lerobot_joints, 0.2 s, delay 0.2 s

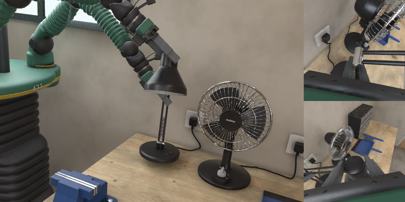R joints -10 39 -1 54 15 37 142, 782 -30 472, 71 28 -64, 54 -81 25, 58. L joints -7 38 -5 94 149 -4 53, 719 179 258, 69 4 -72, 25 -95 19, 8. Torso joints 811. Base. Camera 1062 -926 635, -33 89 -31, 92 37 9
{"right_j1.pos": -10.3, "right_j2.pos": 39.3, "right_j3.pos": -0.5, "right_j4.pos": 54.5, "right_j5.pos": 15.0, "right_j6.pos": 37.4, "right_j7.pos": 142.0, "right_grip.pos": 53, "left_j1.pos": -7.4, "left_j2.pos": 38.4, "left_j3.pos": -5.4, "left_j4.pos": 94.4, "left_j5.pos": 149.5, "left_j6.pos": -3.9, "left_j7.pos": 53.0, "left_grip.pos": 8, "t1.pos": 811.2, "forward.pos": 0.0, "left.pos": 0.0, "turn_left.pos": 0.0}

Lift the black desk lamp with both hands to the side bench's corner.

{"right_j1.pos": -5.7, "right_j2.pos": 49.0, "right_j3.pos": 0.3, "right_j4.pos": 39.2, "right_j5.pos": 16.6, "right_j6.pos": 43.0, "right_j7.pos": 139.6, "right_grip.pos": 44, "left_j1.pos": -10.1, "left_j2.pos": 45.6, "left_j3.pos": -4.6, "left_j4.pos": 84.0, "left_j5.pos": 143.0, "left_j6.pos": -6.2, "left_j7.pos": 61.5, "left_grip.pos": 0, "t1.pos": 811.7, "forward.pos": 0.0, "left.pos": 0.0, "turn_left.pos": 0.0}
